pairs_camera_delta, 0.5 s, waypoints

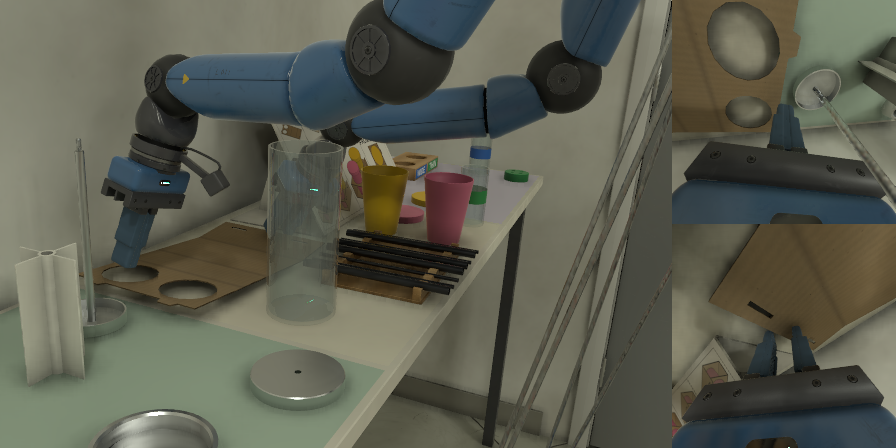R -96 5 1110, -48 71 51, -79 -11 -60, 24. L -266 40 828, -34 93 17, -45 0 -89, 0. Base. Camera 362, 4 -95 -30

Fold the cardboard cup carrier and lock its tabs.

R: position x=+0 y=+4 z=+1 rotation rx=-0.8 ry=-0.2 rz=+0.0 grip=-1 | L: position x=-4 y=+12 z=-8 rotation rx=+0.0 ry=+0.0 rz=-0.1 grip=+1 | base forward=+0 left=+0 turn_left=+0.0
